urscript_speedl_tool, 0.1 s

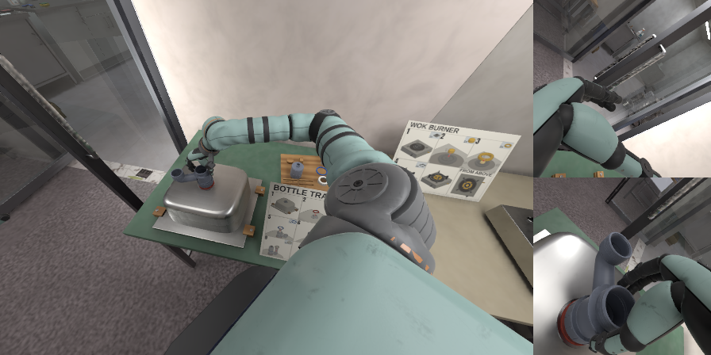R -213 485 418, 2 100 0, -96 2 28, 59, tips 12 3 104, 18 75 106, 3 75 105. L -436 275 135, 32 -10 94, 90 -27 -33, 81, tips 13 10 103, 18 -89 104, 3 -89 105. Base. Head -46 49. Camera 708, 3 78 63, 100 -4 0

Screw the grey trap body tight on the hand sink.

speedl(in_tool([0.000, 0.000, 0.000, 0.02, 0.01, -2.05]), a=5) # right
rq_move(71) # right
set_thumb([0.000, 0.000, 0.000]) # right
set_index([0.000, 0.000, 0.000]) # right
set_middle([0.000, 0.000, 0.000]) # right
speedl(in_tool([-0.001, -0.003, 0.002, 0.00, 0.00, 0.00]), a=5) # left
rq_move(0) # left
set_thumb([0.000, 0.000, 0.000]) # left
set_index([0.000, 0.000, 0.000]) # left
set_middle([0.000, 0.000, 0.000]) # left
set_base([0.000, 0.000, 0.00])
set_head([0.00, 0.00])
